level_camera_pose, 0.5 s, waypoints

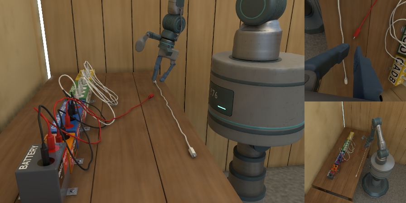R 14 309 1162, -31 94 -11, -94 -29 15, 17. Base. Camera 1160, 0 34 94, 100 0 0
R504577541469594489406471515017 B500500500

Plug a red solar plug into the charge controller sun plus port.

R497584528467594495411470534017
